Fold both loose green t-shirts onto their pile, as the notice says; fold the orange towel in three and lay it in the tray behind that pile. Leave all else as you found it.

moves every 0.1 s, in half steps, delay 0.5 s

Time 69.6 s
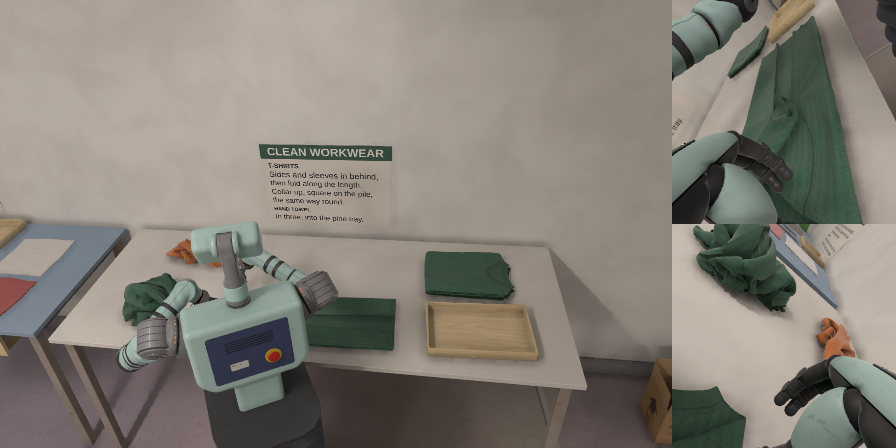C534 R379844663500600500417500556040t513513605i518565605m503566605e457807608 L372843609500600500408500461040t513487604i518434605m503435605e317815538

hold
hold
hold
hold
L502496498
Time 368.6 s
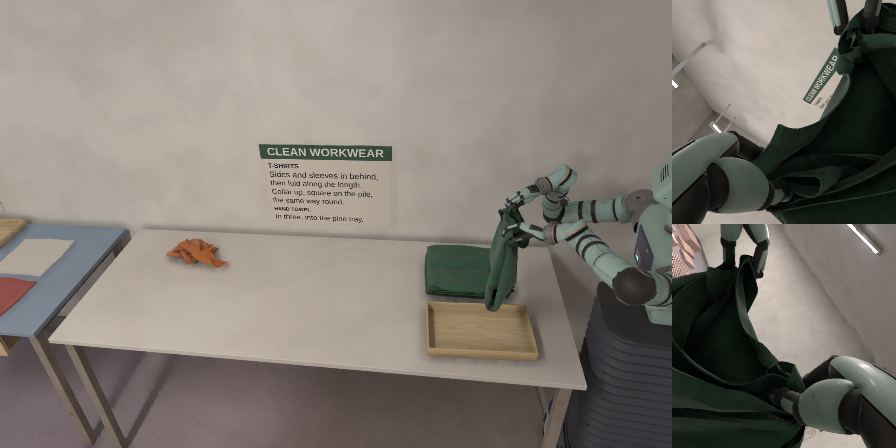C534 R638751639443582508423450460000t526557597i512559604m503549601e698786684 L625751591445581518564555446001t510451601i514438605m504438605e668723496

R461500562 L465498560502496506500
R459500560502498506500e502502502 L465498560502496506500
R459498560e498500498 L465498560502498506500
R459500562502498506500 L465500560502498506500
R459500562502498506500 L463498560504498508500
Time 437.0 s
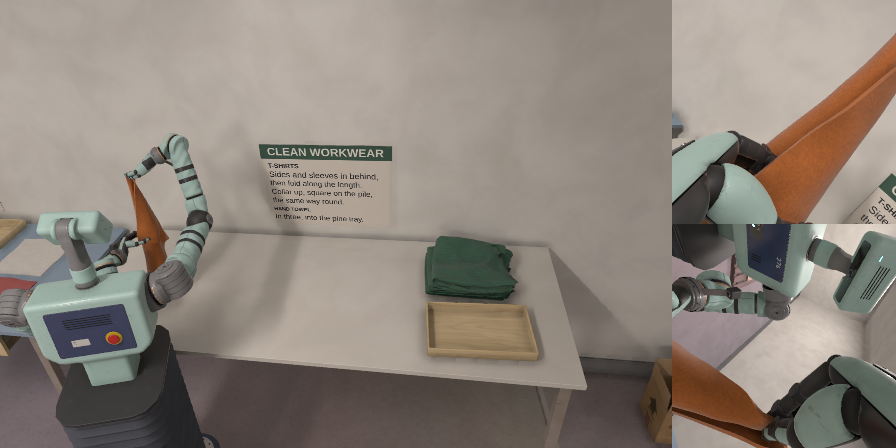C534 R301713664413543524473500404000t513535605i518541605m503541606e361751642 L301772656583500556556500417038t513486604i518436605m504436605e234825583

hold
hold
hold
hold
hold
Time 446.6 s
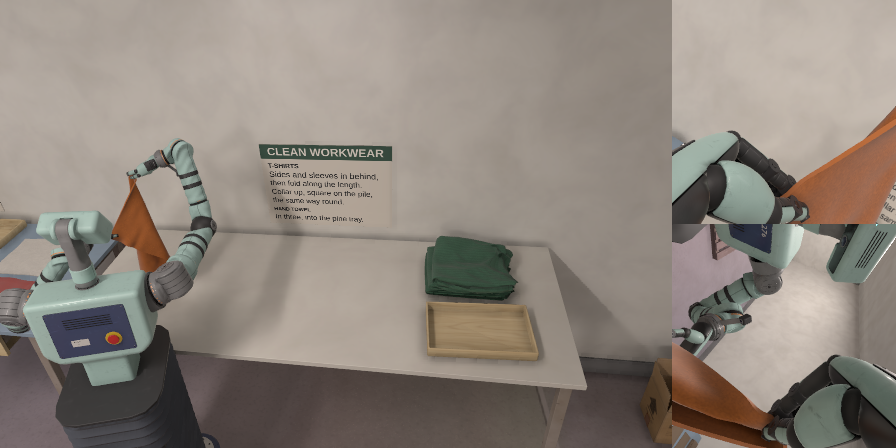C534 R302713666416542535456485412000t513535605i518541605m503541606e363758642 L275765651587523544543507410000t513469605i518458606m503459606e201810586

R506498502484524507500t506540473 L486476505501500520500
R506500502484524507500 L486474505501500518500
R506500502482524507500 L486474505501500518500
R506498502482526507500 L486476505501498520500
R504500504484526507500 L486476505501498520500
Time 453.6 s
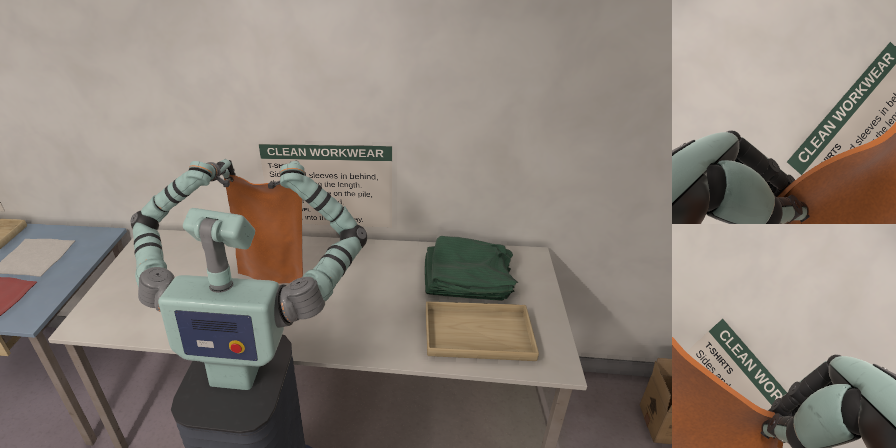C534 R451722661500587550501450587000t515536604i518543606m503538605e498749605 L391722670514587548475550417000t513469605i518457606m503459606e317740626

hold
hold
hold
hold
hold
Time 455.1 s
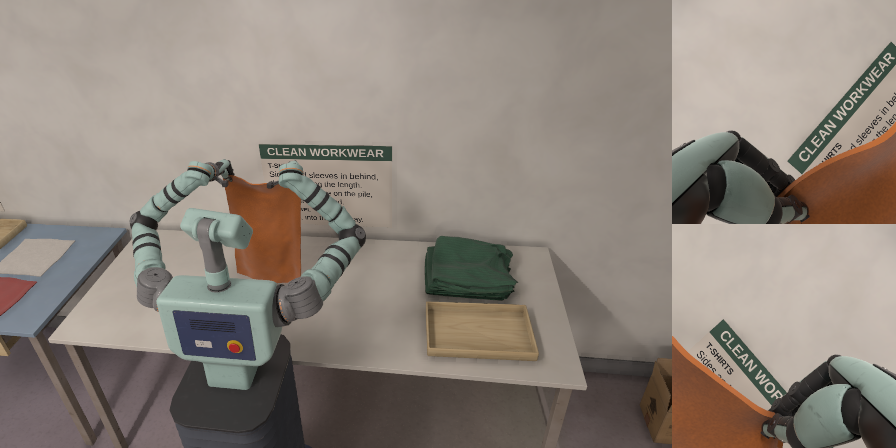C534 R449722661501587550501450587000t515536604i518543606m503538605e498749605 L390722670514586548475550417000t513469605i518457606m503459606e318740627

hold
R504500528 L504500528502500500500
R511502559502500500500 L511504561
R514506573504502500500 L514508573502500498500
R514506573 L514506573504502498500
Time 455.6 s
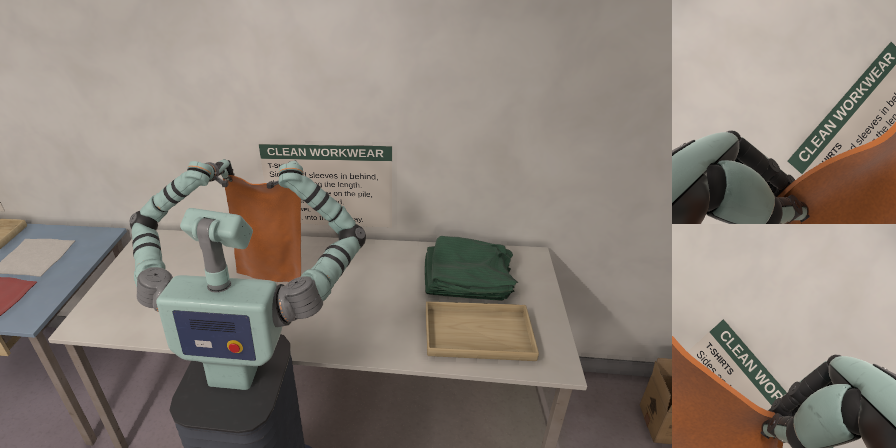C534 R449722661501587550501450587000t515536604i518543606m503538605e498749605 L390722670514586548475550417000t513469605i518457606m503459606e318740627

R512506569506500500500 L512504571506502498500
R512504565 L510504567
R511504557506500500500 L509504559506500498500
R509504549506502498500 L509504551
R507506546506502498500 L507506546506500498500
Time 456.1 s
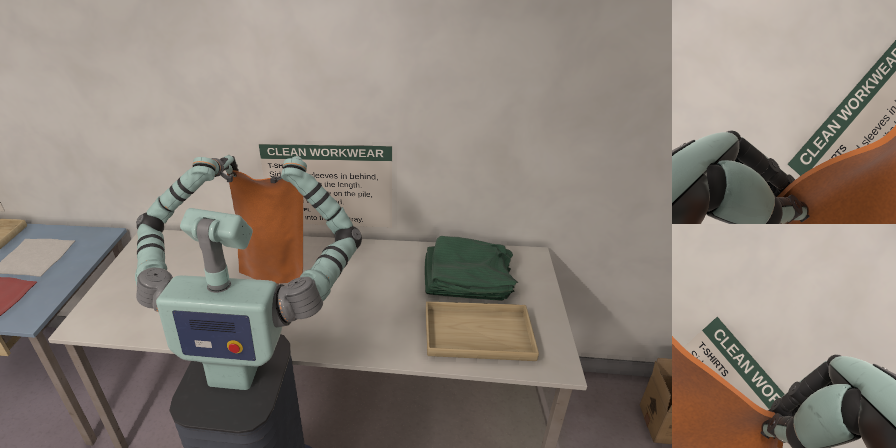C534 R452724676501586551501449586000t515536604i518543606m504538605e494752607 L393724685515586549475551418000t513469605i518457606m503460606e324744629

R507506546506500500500 L507506546
R507506546 L507506546504500498500
R507506546504500500500 L507506546506500498500
R507504546506500500500 L507504546
R508506542506500500500 L508504542504498500500
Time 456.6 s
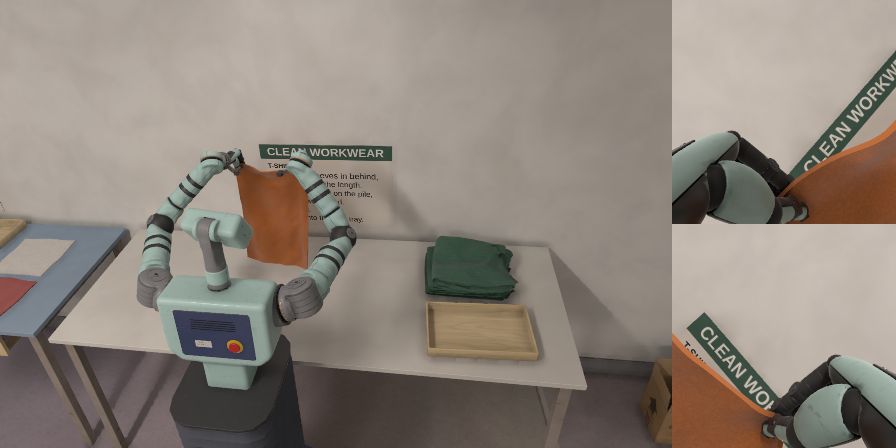C534 R455726693502584554501446584000t515536604i518543606m504538605e490753609 L395726702516584552475554420000t513469605i518457606m503460605e331746631

R505512526 L507512526504500498500
R501518510 L504518508
R500522502 L500522500502500500500
R500522498 L500522498
R501520490 L498520492
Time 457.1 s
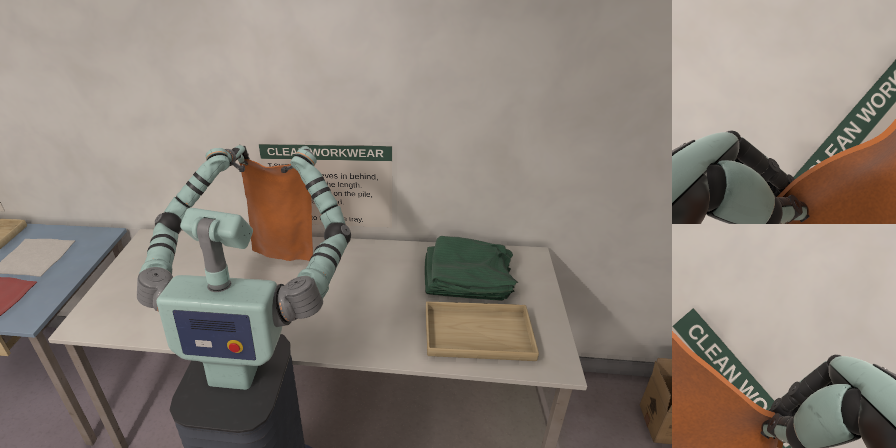C534 R457728705501583556501444583000t515536604i518543606m504538605e486751611 L397728715517583554476556421000t513469605i518457606m503460605e336746632

R497518480498500500500 L497520482498500500500
R497520476 L495518474496500502500
R495518476498500500500 L495518474
R495518474496500500500 L495518474496500500500
R496520472 L495520474496500502500
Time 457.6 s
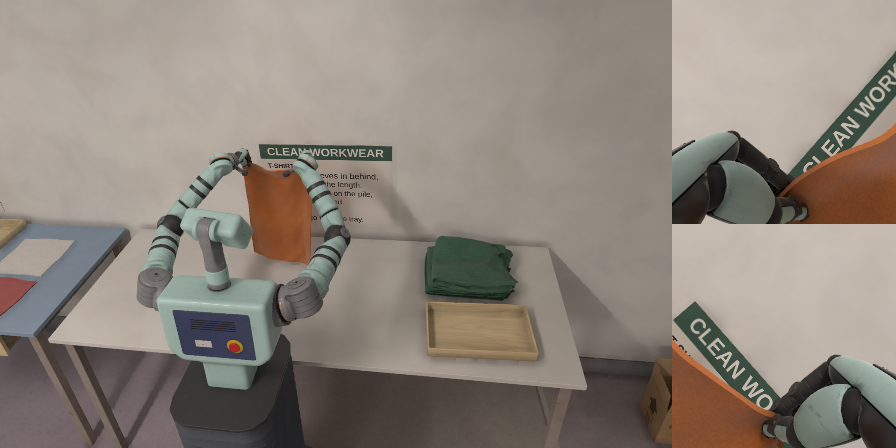C534 R457735708501582557501443582000t515536604i518543606m504538605e486755611 L398735717517582555476557422000t513469605i518457606m503460605e337750633

R494528464494500502500 L494528466494500502500
R492538456492500502500 L493538454492502502500
R493540452490500499500 L493542450492502504500
R491542449490500499500 L493542450492500504500
R491542449490498499500 L493542450490502503500e474518493
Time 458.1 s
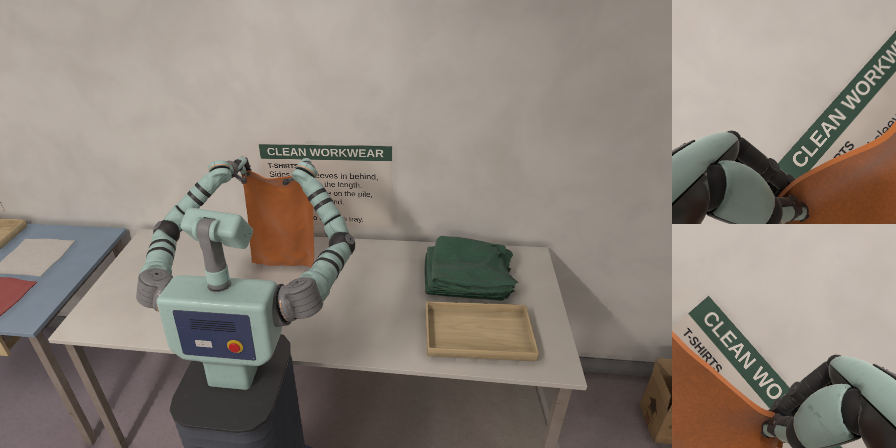C534 R456740702501583555501445583000t515536604i518543606m504538605e489760610 L397740712516583553476555420000t513469605i518457606m503460605e333754632

R493542450490498501500 L493542450490502503500
R493542450490500501500 L493542450490502503500
R493542450490500499500 L493544450490502503500
R491542449490498499500 L493544450490502503500
R491542449490498499500e517524481 L491544449490500503500
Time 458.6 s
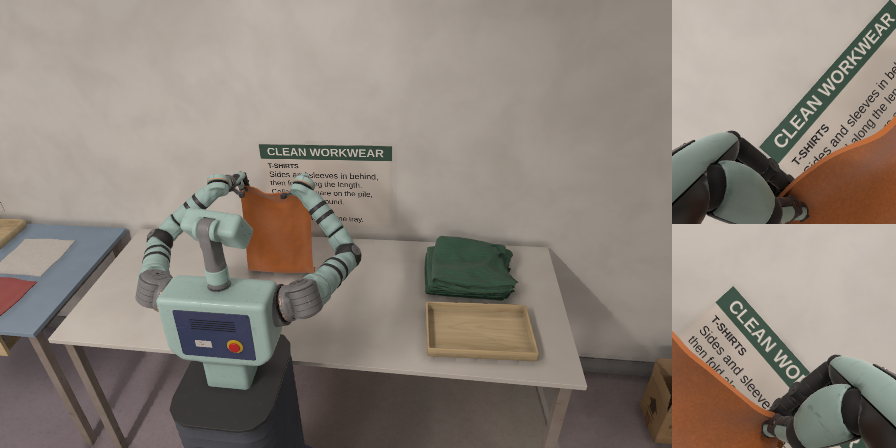C534 R454753689501587549500451587000t515536604i518543606m504538605e495772605 L395753698515587546474549417000t513469605i518457606m503460605e324763630

R493542452490498499500 L493544450490500503500
R493544452490500501500 L493542450492502504500
R491544449490500501500 L493542450492502502500
R491542449490498499500 L493542450490502501500
R491542451488498499500 L493542452490502503500
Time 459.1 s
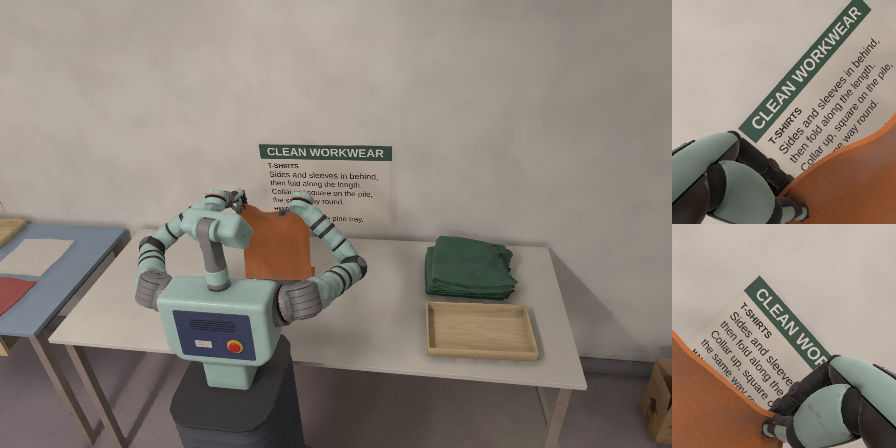C534 R452766675500591542499458591000t515536604i518543606m504538605e500780600 L392766685513591539472541413000t513469605i518457606m503460605e317769627

R493542452488500499500 L491544451490500505500
R493544450486498499500 L493544450488502505500
R493546450484496499500 L493544450484504505500
R493546452482496499500 L493546450484504507500
R491544451482496499500 L493546450484504507500
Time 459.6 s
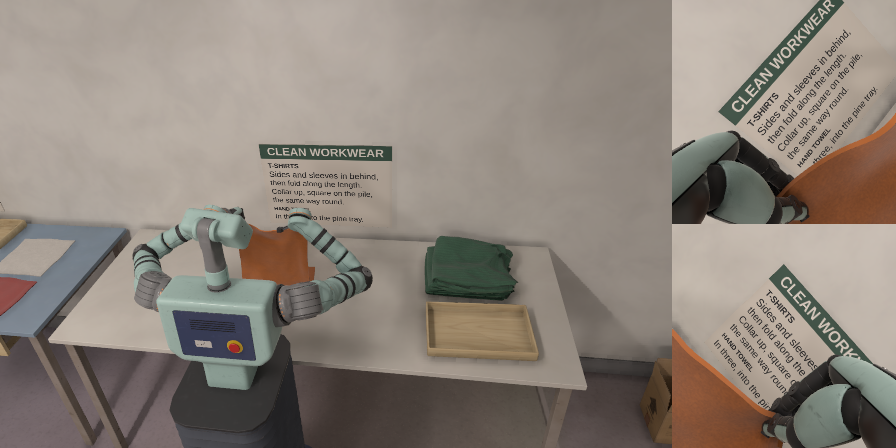C534 R450779662500594534498466594000t515536604i518544606m504538605e503788594 L390779671511594532470534411000t513469605i518457606m503459606e311774623

R491544449482496499500 L493544452484504507500
R493544450482498499500 L493544450484504507500
R493546452482498499500 L493546450484504507500
R491546451482496499500 L493546450482504507500
R491546449482494499500 L493546450482504507500
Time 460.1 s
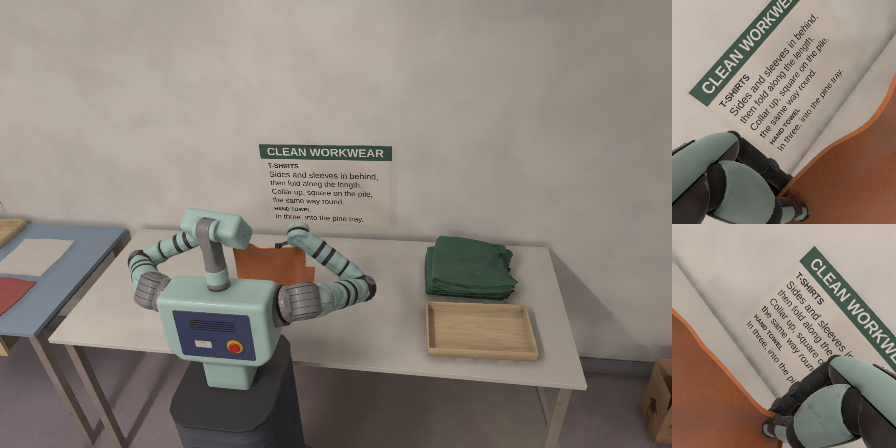C534 R448791649500598522496478597000t515537604i518544606m504538605e505792590 L389791659507598521466522409000t513469605i518457606m503459606e307777620

R493546450482496499500e503518480 L493546452484504507500
R493546450480496499500e501520482 L493544452484504507500
R491544451482496499500 L493546450484504507500
R491546451482496499500 L493546450484504505500
R493544454484496499500 L493542454486504505500t506457472
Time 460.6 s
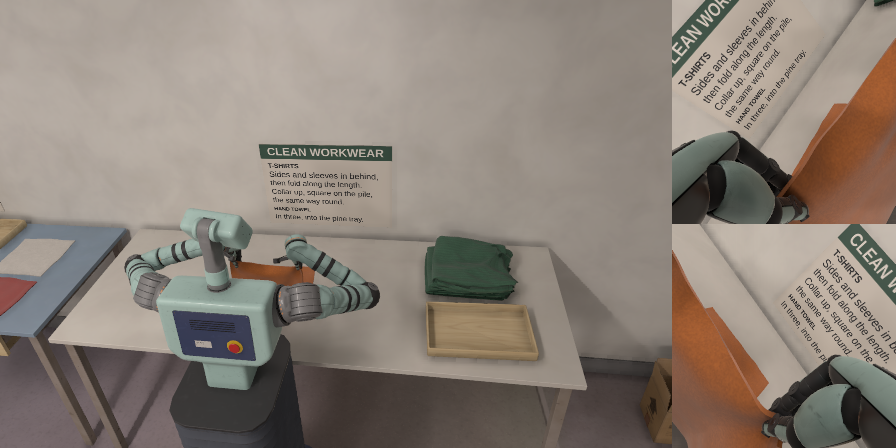C534 R446804636500600506492494600000t515537604i518544606m504538605e508796584 L386804645502600505462505408000t513469605i518457606m503459606e305780618

R496524472490498499500 L496524470490502503500
R499506490 L499506490496500502500
R500498498498500500500
hold
hold
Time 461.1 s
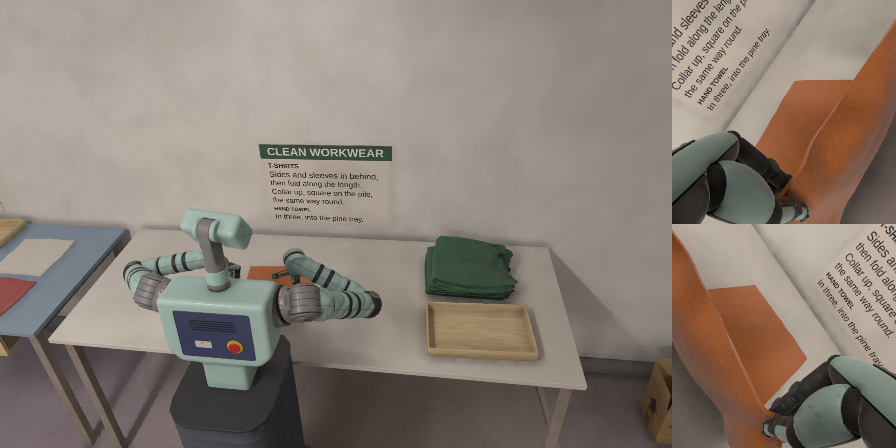C534 R443818622501599490489511599000t515537604i518544606m504538605e509801579 L384818631496599490458490410000t513469605i518457606m503459606e303785615

hold
hold
hold
hold
R500496500
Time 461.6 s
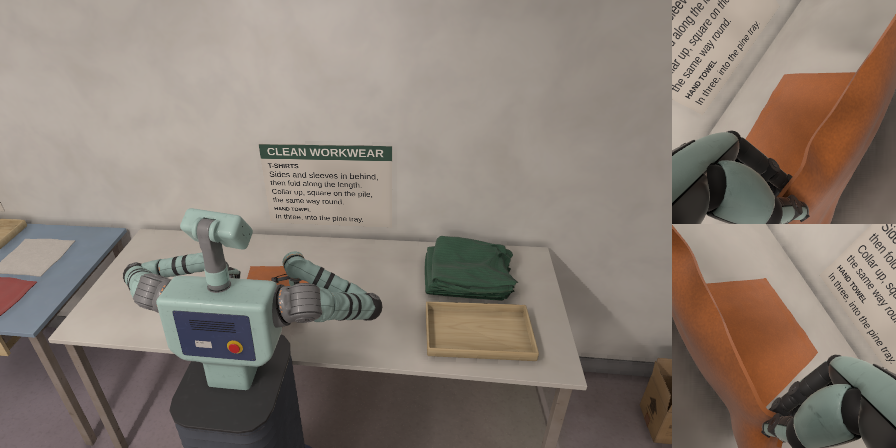C534 R443820619502599486488514598000t515537604i518544606m504538605e510802577 L384820629494599488458486410000t513469605i518457606m503459606e303787614

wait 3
R499502512492500500500 L499502510492496504500
R498506528484500497500 L499506522486492507500
R498508536482500497500 L499506526484492507500
R498508536482500499500e481494525 L496506528484492505500
R498506532482502499500e479494525 L497506526484492505500
R498506530482502497500 L499508524484492507500
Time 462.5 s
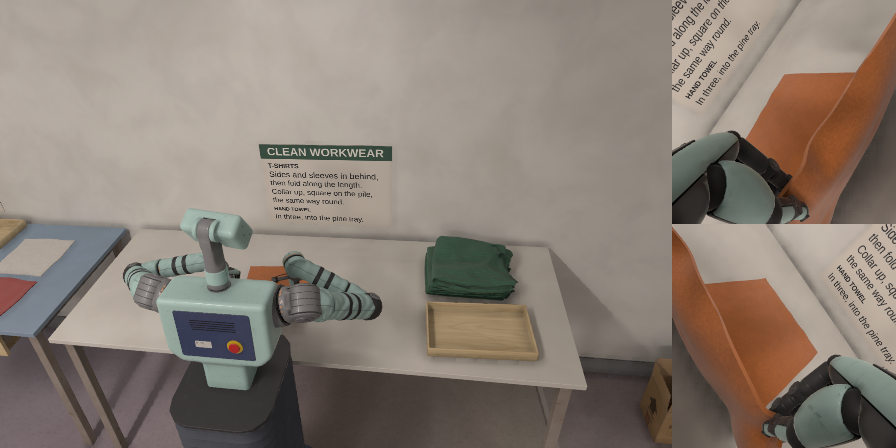C534 R443820620502599486488514598000t515537604i518544606m504538605e510802577 L384820629494599488458486410000t513469605i518457606m503459606e303787614

R500512534482502497500 L501514526484492507500
R502518536482502499500 L502516530482492507500
R502520536480502499500 L502520532480490507500e527510512
R504520538480504497500 L502520532482490505500
R504520538480504497500 L502520530482492505500
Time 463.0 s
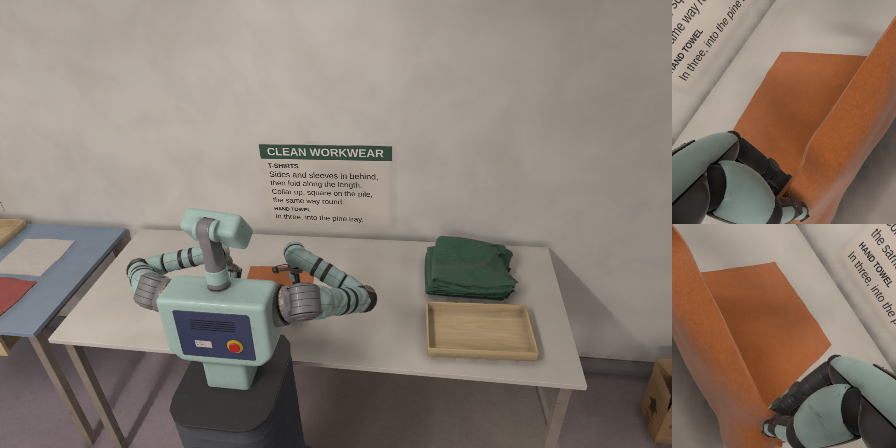C534 R443823629503595470489530595000t515537604i518544606m504538605e505799585 L383823636490595472466470411000t513469605i518457606m503459606e306784617

R502522536482502499500 L500520528482492505500
R502526532482504499500 L500526528482492505500
R502528528484504499500e459506518 L503528526484492505500
R503530526484504499500 L503530524484492503500
R503530526484506499500 L501530524484492503500
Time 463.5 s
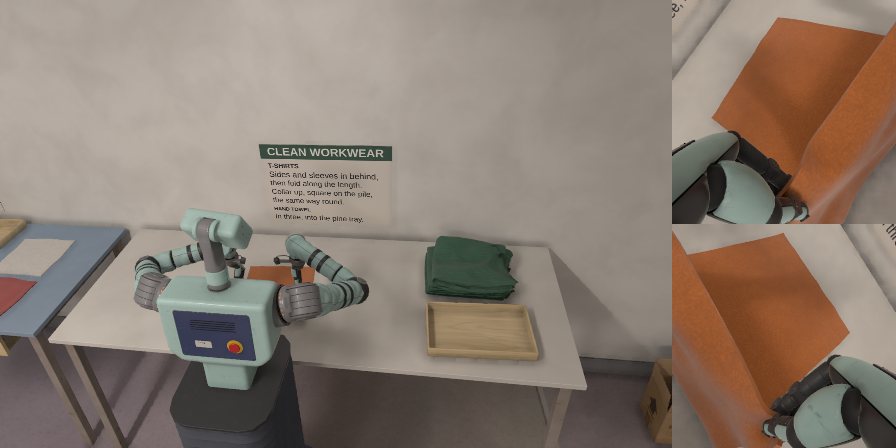C534 R443828639505587452492549587000t515537604i518544606m504538605e498796593 L384828644488588454476452416000t513469605i518457606m503459606e313785620

R501530526484506499500 L501530526484494503500
R501532524484504499500 L501530524484494503500
R503530520486504499500 L501530518488494503500
R501530514490504499500 L501532512490494503500
R501530510490504499500 L501530510490496501500
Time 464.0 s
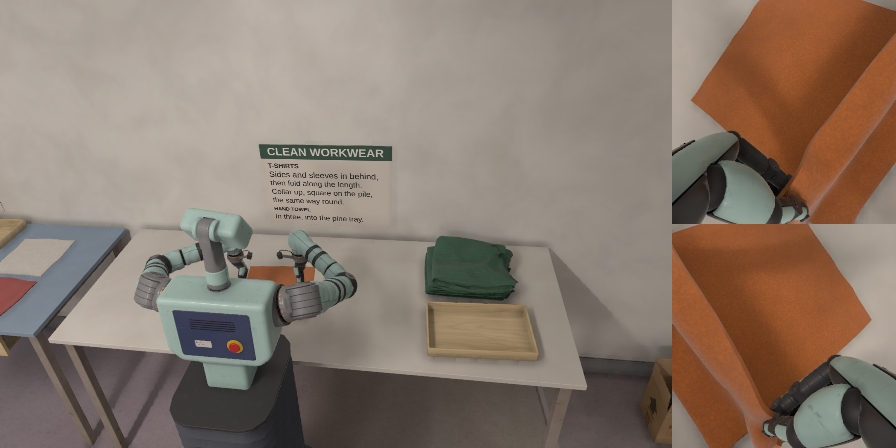C534 R444836647503577436496564577000t515537604i519544606m504538605e488795599 L384836652488577437484436425000t513469605i518457606m503459606e321786623

R501530510490504499500 L501530512490496501500
R499530510490504499500 L499530512490496501500
R499528510492504500500 L499526510492496502500
R502516504496502498500 L502516504496498502500
R502502498500500498500 L500504500
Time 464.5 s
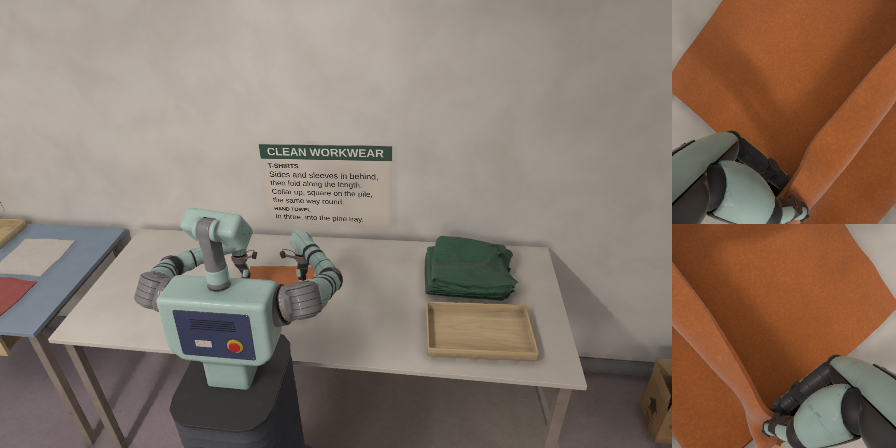C534 R444845654500566425499575566000t515537604i519544606m504538605e476793604 L384845658490566426491425435000t513469605i518457606m503459606e332789625

hold
hold
hold
hold
R495480488504498500500 L500480492504500498500
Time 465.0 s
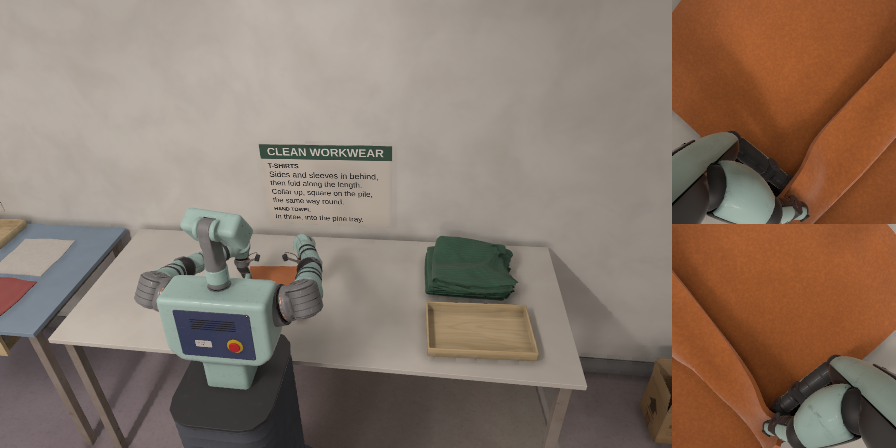C534 R444853657498558419502581558000t515538604i519544606m504538605e456784610 L385853661492559419494419442000t513469605i518457606m503459606e342791625

R497462482510496501500 L499464484510502499500
R505454476514496499500 L499456480512506499500
R503448474516496501500 L501450478514506497500
R499446474516494501500e549520477 L499446476516506497500
R498450470516494501500 L498452472516506497500
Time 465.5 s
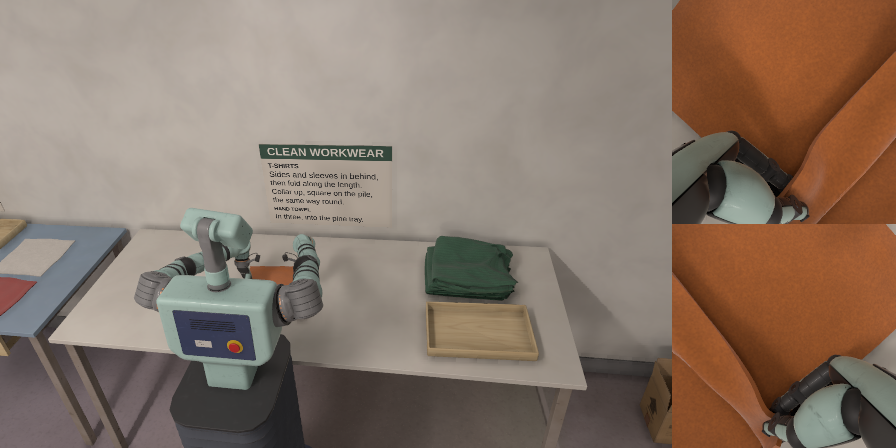C534 R445853657498559419502581559000t515538604i519544606m504538605e456784610 L385853661491559420494419441000t513469605i518457606m503459606e342791625

R498458468516494501500 L498458468516506497500
R498462466516494501500 L498462466516506497500
R498462464516494501500 L498462466516506497500e468494492
R498460464516494501500 L498462466516506497500e472494492
R498462464516494503500 L498464466516506497500e472492492
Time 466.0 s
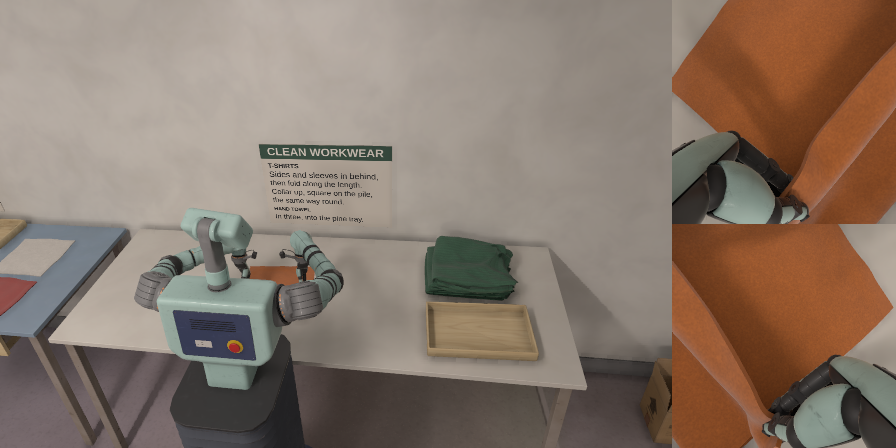C534 R444840652502571430498570571000t515537604i519544606m504538605e481796601 L384841656489571430489429430000t513469605i518457606m503459606e326787624

R498472460514494503500 L498472460514506497500
R497480454514494503500 L497480454512506497500
R497482450514492503500 L497482452512508495500
R497482450514492501500e524514473 L497482452512508495500
R497482452514492501500 L497484452512508497500
